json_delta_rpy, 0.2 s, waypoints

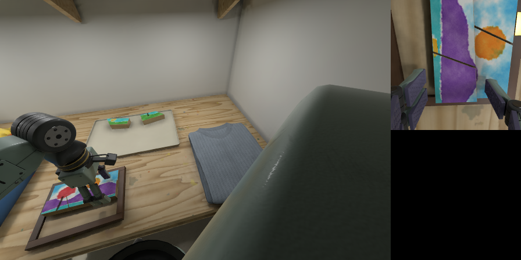R 560 -7 53, 0 0 -100, 85 -53 0, 73. Base. Camera 212 -60 489, 49 -53 -69, -73 -68 0

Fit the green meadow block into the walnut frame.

{"arm": {"position": {"x": 6.6, "y": -11.5, "z": 40.0}, "rotation": {"roll": -0.2, "pitch": -1.6, "yaw": 0.3}}, "base": {"forward": 0.0, "left": 0.1, "turn_left": 0.0}}
